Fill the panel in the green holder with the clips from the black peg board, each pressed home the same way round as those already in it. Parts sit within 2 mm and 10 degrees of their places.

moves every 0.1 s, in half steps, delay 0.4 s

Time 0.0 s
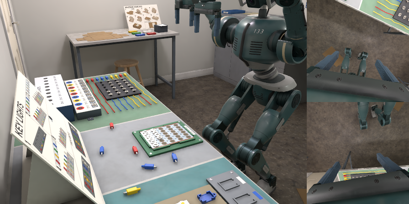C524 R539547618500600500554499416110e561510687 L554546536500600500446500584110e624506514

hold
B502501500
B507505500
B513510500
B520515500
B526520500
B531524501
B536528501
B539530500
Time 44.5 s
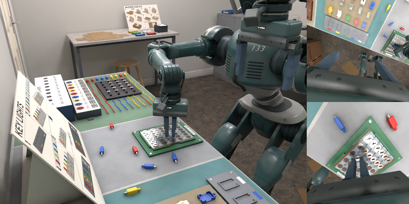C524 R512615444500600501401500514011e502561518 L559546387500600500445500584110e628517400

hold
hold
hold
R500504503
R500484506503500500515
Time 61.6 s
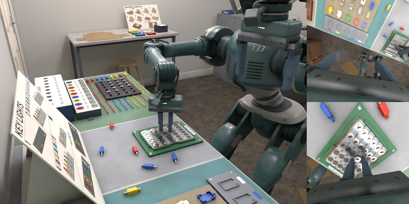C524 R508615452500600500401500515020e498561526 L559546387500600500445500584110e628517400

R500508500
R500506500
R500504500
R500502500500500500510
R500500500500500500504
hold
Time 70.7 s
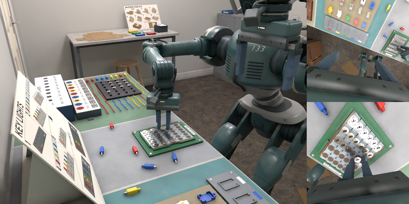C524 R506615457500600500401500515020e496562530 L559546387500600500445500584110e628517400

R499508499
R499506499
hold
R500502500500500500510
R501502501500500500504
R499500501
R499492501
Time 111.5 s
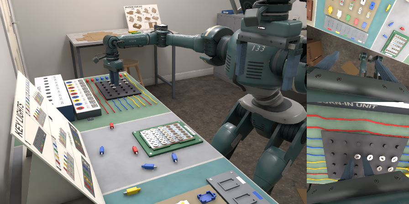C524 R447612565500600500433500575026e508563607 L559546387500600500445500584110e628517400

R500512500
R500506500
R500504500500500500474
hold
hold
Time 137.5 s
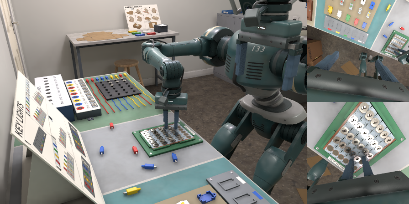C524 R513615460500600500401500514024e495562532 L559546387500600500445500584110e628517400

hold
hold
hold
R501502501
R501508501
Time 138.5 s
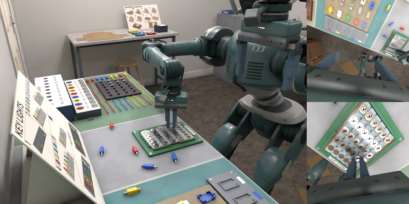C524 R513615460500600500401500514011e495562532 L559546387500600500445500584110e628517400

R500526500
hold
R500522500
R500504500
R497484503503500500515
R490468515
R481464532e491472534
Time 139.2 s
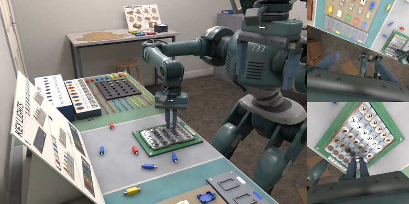C524 R513615460500600499401500514011e495562533 L560546387500600500445500584110e628517400

R464470561e484478562
R447474583
R438480600
R433486610
R430492613
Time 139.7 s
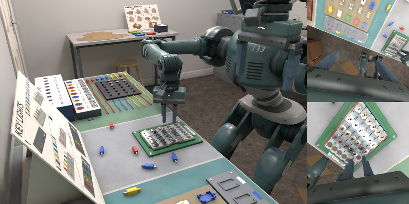C524 R510609465500600500401500514026e493558540 L559546387500600500445500584110e628517400

R430498613
R430502613
R430500613
R430500613
R432500614e534502583
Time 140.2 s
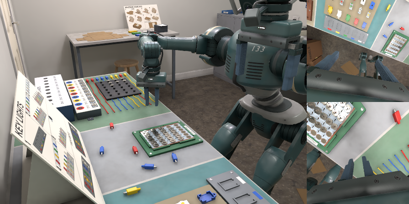C524 R494605490500600500401500514026e491558565 L559546387500600500445500584110e628517400

R432500611501502499500e536498573
R432500611
R433502610
R430502613
R430506613
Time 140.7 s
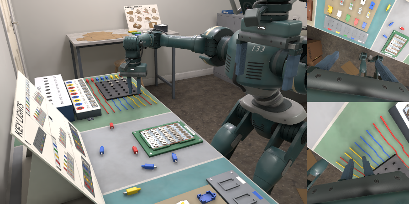C524 R472605525500600500401500514026e501560596 L559546387500600500445500584110e628517400

R433510610
R439514601
R445516588
R461518561
R476518536
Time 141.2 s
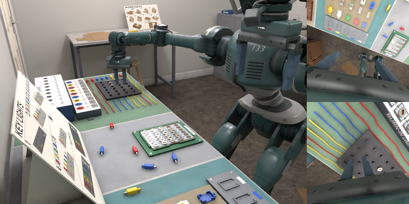C524 R453606556500600499401501515026e508562607 L559546387500600500445500584110e628517400

R490514515
R497512503
hold
hold
hold
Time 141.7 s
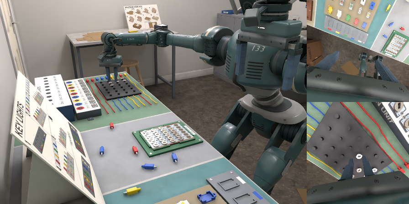C524 R442611574500600500401500515026e509563608 L559546387500600500445500584110e628517400

R499512499
R499522499
R499520499
R500510500
R500506500
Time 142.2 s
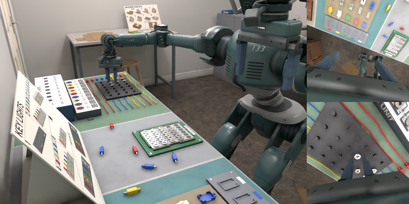C524 R442612574500600500401500514026e509563608 L559546387500600500445500584110e628517400

R500504500500500500474
hold
hold
hold
R500498500
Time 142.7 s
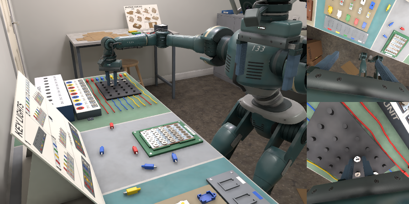C524 R442616574500600500401500515025e509564608 L559546387500600500445500584110e628517400

R501490499
R502480496
R509474486
R519472468
R534470443e499488496
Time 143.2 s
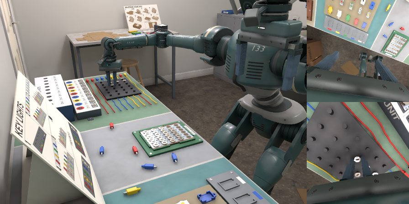C524 R442615574500600500401500514020e509564608 L559546387500600500445500584110e628517400

R550472419e496486493
R561478404
R565486394
R567494390
R567500390
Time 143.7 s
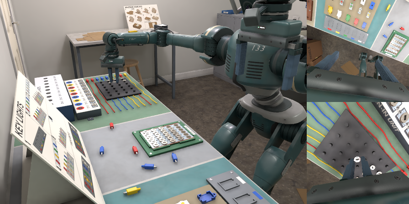C524 R448608564500600500401500514020e508562608 L559546387500600500445500584110e628517400

R567500390
R567500393e469494447
R568500392e467492435
R565498392e467492427
R565500392e470492421
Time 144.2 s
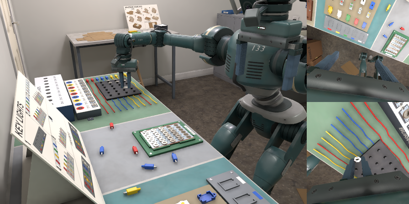C524 R468606532500600501401500514020e502561598 L559546387500600500445500584110e628517400

R568502392499500501500
R568500392
R567500390
R565508392
R564514396
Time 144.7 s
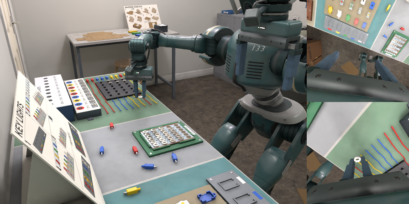C524 R487606502500600501401500514020e493559576 L559546387500600500445500584110e628517400

R559516403
R553518414e514500410
R538520442
R522520465
R509518486
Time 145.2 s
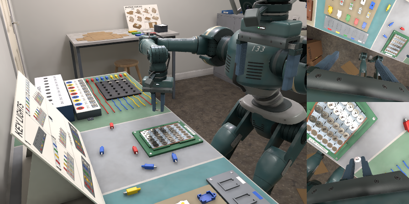C524 R504608476500600501401500514020e491559552 L559546387500600500445500584110e628517400

R502514496
R500512500
R500510500
hold
hold
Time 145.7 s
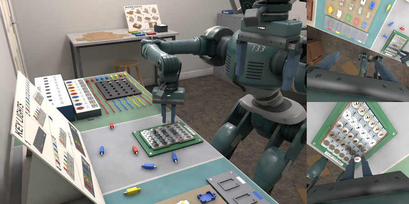C524 R511613464500600500401500515020e494560536 L559546387500600500445500584110e628517400

hold
R500504500
R500510500500498500500
R500510500
R500506500
R500504500
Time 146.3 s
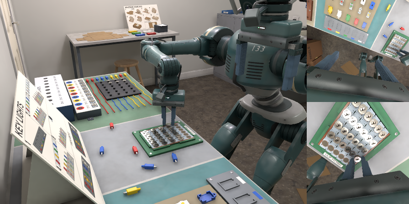C524 R511614464500600500401500515020e494561536 L559546387500600500445500584110e628517400

R500502500500500500510
R500502500500500500504
hold
hold
hold
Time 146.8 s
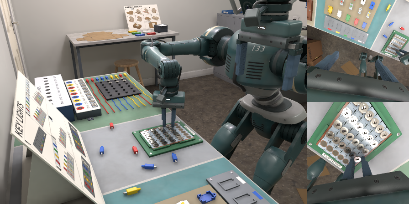C524 R511616464500600500401500514023e494562536 L559546387500600500445500584110e628517400

R500496500
R500488500
R500488500
hold
hold
R500500500500500500487
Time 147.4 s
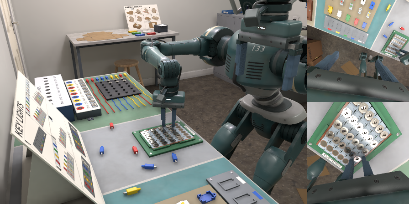C524 R511615464500600500401500514024e494561536 L559546387500600500445500584110e628517400

hold
hold
hold
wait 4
R500504500
R500510500
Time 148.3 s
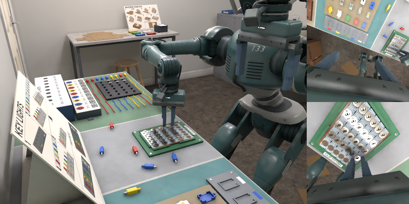C524 R511614464500600500401500514011e494561537 L559546387500600500445500584110e628517400

R500516500
R500524500
R500528500
hold
R500528500501500499500
hold
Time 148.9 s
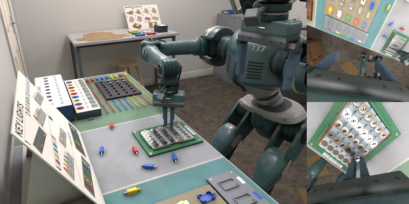C524 R511615464500600500401500514011e494562537 L559546387500600500445500584110e628517400

hold
R499506501
R498484504501500499515
R492470515500494500500
R486464532500488500500
R476470559500478500500
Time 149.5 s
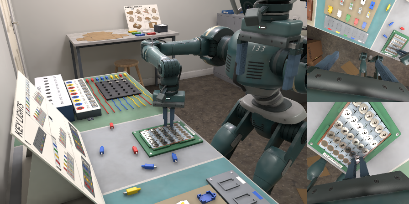C524 R511615464500600499401500514011e494562537 L560546387500600500445500584110e628517400

R462472582501468501500
R455478601503464500500
R452486609501462499500
R450494610501462499500
R450500610501462499500
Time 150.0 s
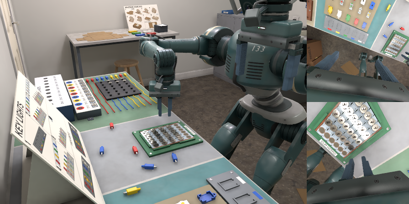C524 R505607476499600500400499497026e491558550 L559546387500600500445500584110e628517400

R451502612501462499500e526502613
R450500613501462501500
R451500612501462501500
R450500610501462499500
R450500610501462499500
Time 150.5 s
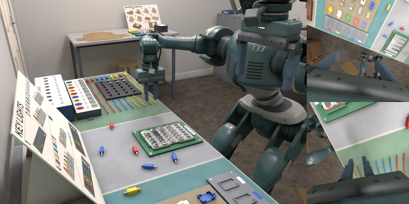C524 R493605504500600500406500465026e493560575 L559546387500600500445500584110e628517400

R451500612501462499500
R450500613503462500500
R450500610503462500500
R450502610501460499500
R452504609500460500500
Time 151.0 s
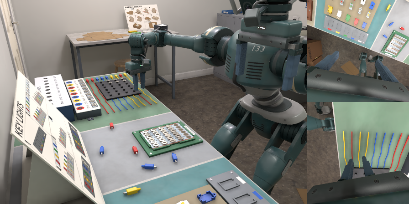C524 R479605535500600499425500434026e504561602 L559546387500600500445500584110e628517400

R452506609500462500500
R452510609501462501500
R456514602501462501500
R461516589501464499500
R471518563501472499500
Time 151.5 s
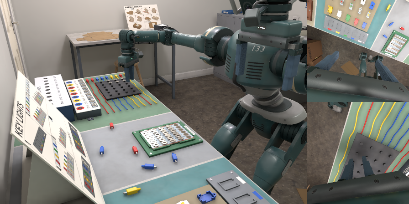C524 R464606569500600499457500410026e519563618 L559546387500600500445500584110e628517400

R483518535501480501500
R494514514501488501500
R498510504
R500508500
hold
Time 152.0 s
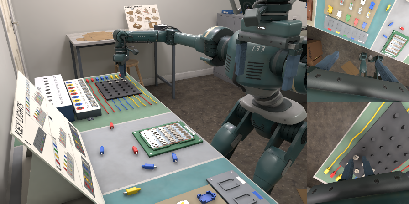C524 R455610589500600500482500402026e522563621 L559546387500600500445500584110e628517400

hold
hold
R499508499
R497518500
R497518500
R499510499
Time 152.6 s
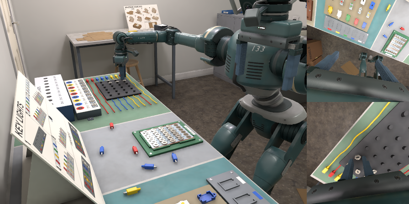C524 R454612590500600500486500401026e522563621 L559546387500600500445500584110e628517400

R501506499
R500504500500500500474
hold
hold
hold
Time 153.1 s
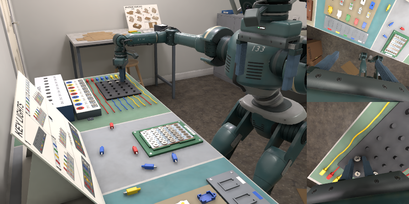C524 R454615590500600500486500401026e522563621 L559546387500600500445500584110e628517400

R500498500
R501490499
R502480496
R508474485500506500500
R515472466500512500500
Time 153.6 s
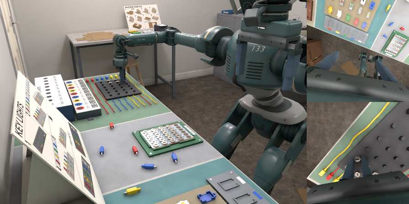C524 R454616590500600500486500401020e522563621 L559546387500600500445500584110e628517400

R530470439500520500500
R544472412500530500500
R553480395500534500500
R556486387499534501500
R559494384497534500500e467492471 Le501500499
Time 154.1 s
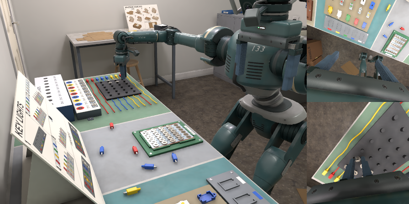C524 R457610585500600500479500402020e522563621 L559546387500600500445500584110e628517400

R559498384499534499500
R557500383499536499500
R557502383497536500500
R557500383499536501500
R560500383500536500500e446488422
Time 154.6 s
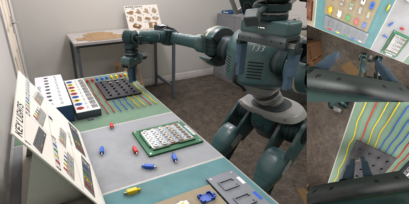C524 R474605551500600500447500415020e514562614 L559546387500600500445500584110e628517400

R559500384499536499500
R557500383497536500500
R559500384497536500500
R557500386499536501500
R559500384499534501500
